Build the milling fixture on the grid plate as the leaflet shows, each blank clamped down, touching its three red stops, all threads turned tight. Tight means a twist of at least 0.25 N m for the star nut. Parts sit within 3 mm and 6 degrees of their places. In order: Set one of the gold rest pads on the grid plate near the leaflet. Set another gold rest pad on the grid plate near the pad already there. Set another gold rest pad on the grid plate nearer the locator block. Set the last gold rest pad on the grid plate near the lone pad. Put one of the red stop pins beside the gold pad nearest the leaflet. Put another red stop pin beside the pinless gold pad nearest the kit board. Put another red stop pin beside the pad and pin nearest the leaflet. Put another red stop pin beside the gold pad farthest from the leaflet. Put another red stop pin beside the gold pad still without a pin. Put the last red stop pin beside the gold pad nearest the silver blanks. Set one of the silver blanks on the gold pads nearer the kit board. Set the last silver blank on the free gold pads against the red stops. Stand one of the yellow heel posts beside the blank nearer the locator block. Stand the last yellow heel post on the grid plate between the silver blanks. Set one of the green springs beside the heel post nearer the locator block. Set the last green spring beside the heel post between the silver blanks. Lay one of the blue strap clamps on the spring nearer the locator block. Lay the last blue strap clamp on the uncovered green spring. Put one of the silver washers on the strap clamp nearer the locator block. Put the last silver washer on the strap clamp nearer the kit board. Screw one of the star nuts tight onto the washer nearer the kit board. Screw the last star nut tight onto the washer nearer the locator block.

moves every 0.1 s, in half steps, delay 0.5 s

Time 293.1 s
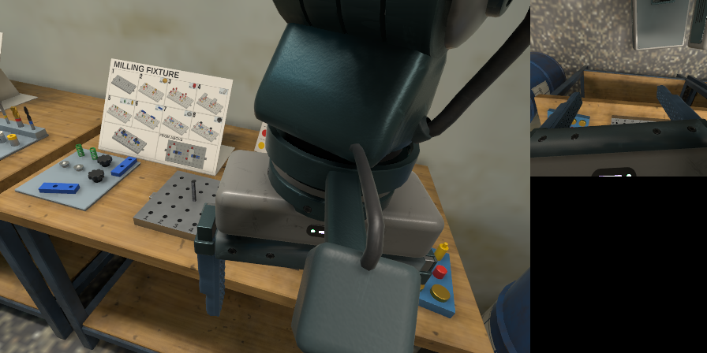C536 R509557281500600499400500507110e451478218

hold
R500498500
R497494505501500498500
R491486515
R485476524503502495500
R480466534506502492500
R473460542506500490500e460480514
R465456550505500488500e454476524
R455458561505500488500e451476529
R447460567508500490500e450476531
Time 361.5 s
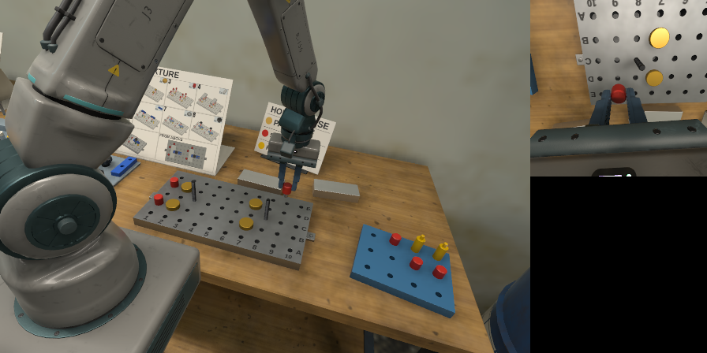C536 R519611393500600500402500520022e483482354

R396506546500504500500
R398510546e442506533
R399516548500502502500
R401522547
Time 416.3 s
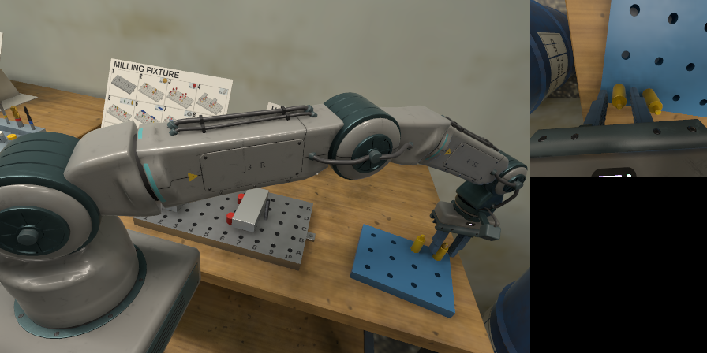C536 R614629364500600500401500515032e533546340

hold
R500482500
R498466499
R486456485
R468458471
R438456468500502500500
R411458475
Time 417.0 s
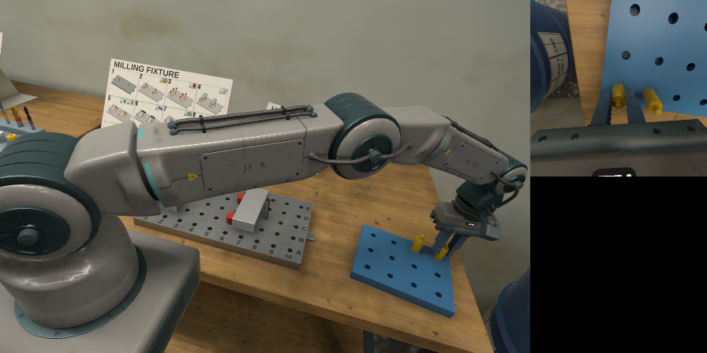C536 R614629364500600500401500515019e533546340

R396462487500502500500
R391470500500504500500
R390478513499504502500
R389482519499504502500
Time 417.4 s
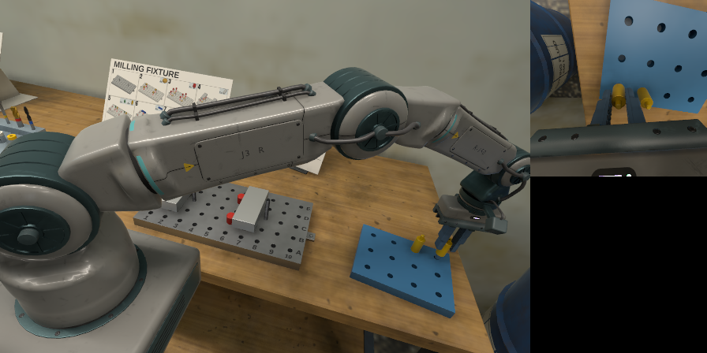C536 R611622362500600500401500515019e531534338

R391486525
R392488529500504502500
R391492535
R392494537500504502500
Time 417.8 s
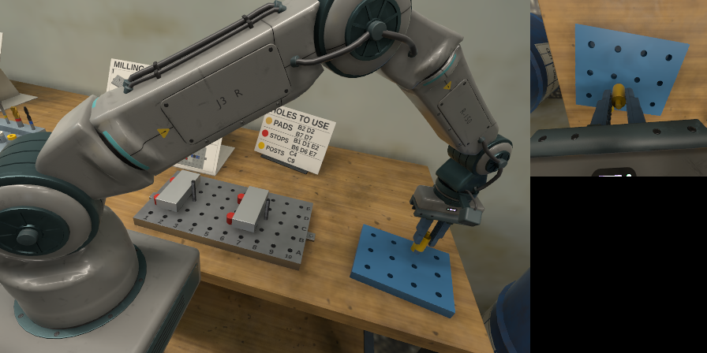C536 R592615358501600501402501517019e520508337

R395496541
R397500542498504500500
R398506544
R396510546500502500500
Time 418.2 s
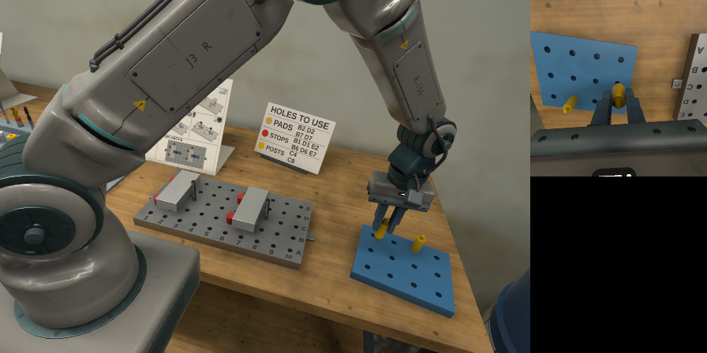C536 R569612363500600500402500520019e508494339

R398516546500504502500
R406522544
R428534534500502502500
R454538524
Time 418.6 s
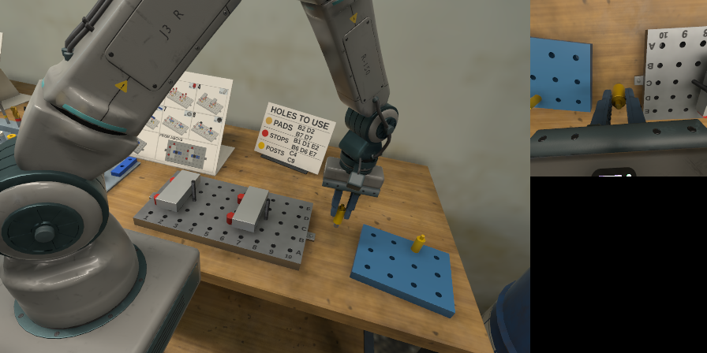C536 R547611371500600500403500522019e496486343

R478538512
R493530504
R498518500
hold
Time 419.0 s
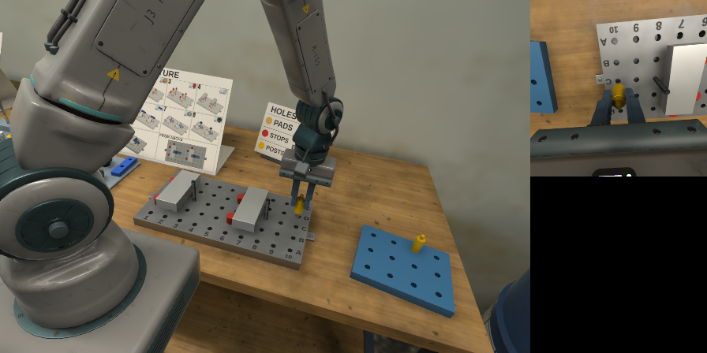C536 R526614380500600500403500525019e487483350

hold
hold
R500506500
R500514500
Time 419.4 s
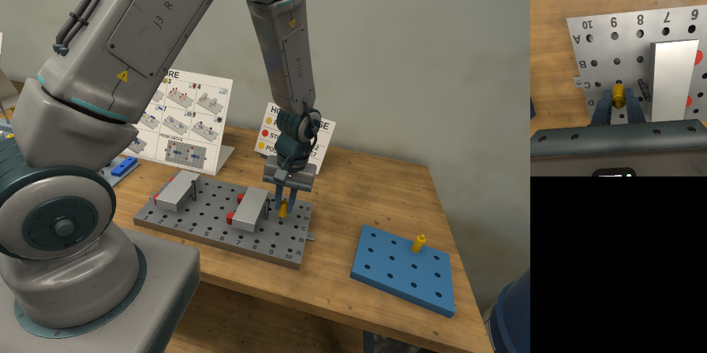C536 R520622383500600500403500525019e488486355

R500518502
R500518502
R500518500
R500520500
R500514500
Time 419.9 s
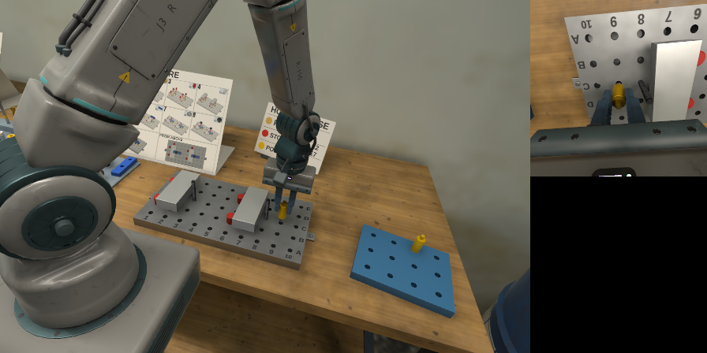C536 R520623383500600500403500525019e489487355

R500504500
hold
R500502500500502500500
hold
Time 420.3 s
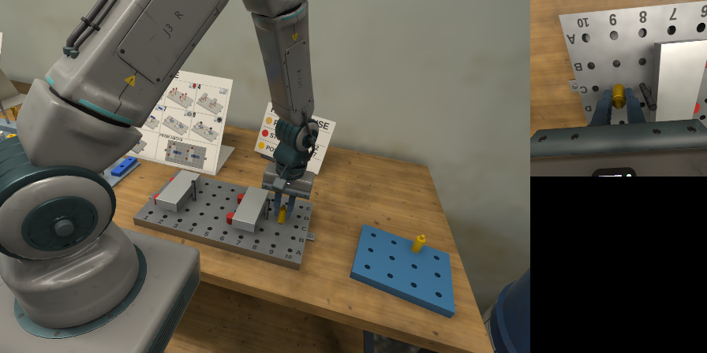C536 R520627383500600500403500525019e491489357

hold
R500502500500500500513
hold
hold
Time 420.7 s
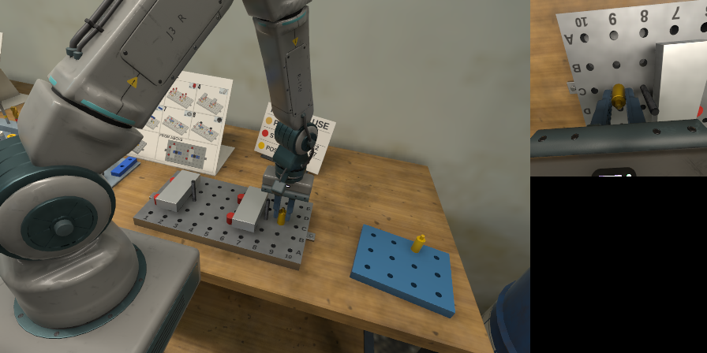C536 R520628383500600500403500525019e491490358

hold
hold
hold
R500478500
